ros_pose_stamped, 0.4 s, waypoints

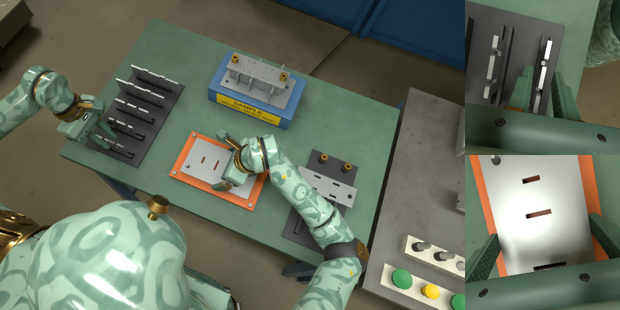R 460 -11 32, 0 41 -91, 100 -1 0, 110. L 398 304 67, -1 -41 -91, -100 1 0, 24. Base. Camera 176 -101 859, 37 10 -92, 38 -92 5
right_pose: {position: {x: 0.4599, y: -0.0105, z: 0.0325}, orientation: {x: -0.694, y: -0.688, z: -0.148, w: 0.149}}
right_gripper: {position: 0.1100}
left_pose: {position: {x: 0.3976, y: 0.3038, z: 0.0674}, orientation: {x: 0.687, y: -0.695, z: 0.148, w: 0.151}}
left_gripper: {position: 0.0238}
base: {forward: 0.0000, left: 0.0000, turn_left: 0.000}

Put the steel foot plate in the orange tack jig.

right_pose: {position: {x: 0.4598, y: -0.0715, z: 0.0575}, orientation: {x: -0.695, y: -0.688, z: -0.146, w: 0.147}}
left_pose: {position: {x: 0.3970, y: 0.3024, z: 0.0546}, orientation: {x: 0.688, y: -0.696, z: 0.146, w: 0.147}}
left_gripper: {position: 0.0064}
base: {forward: 0.0000, left: 0.0000, turn_left: -0.001}
